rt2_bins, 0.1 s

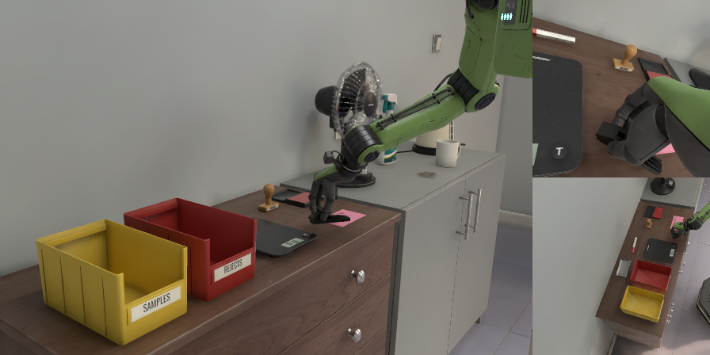R 299 -477 56, 13 4 -99, 27 -96 0, 16, tips 17 31 124, 24 63 125, 7 62 125, -10 43 56. Camera 589 785 484, -12 -96 -25, -99 12 1

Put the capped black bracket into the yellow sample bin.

0 135 130 131 126 128 131 251 128 128 128 128 128 128 128 128 128 128 128 128
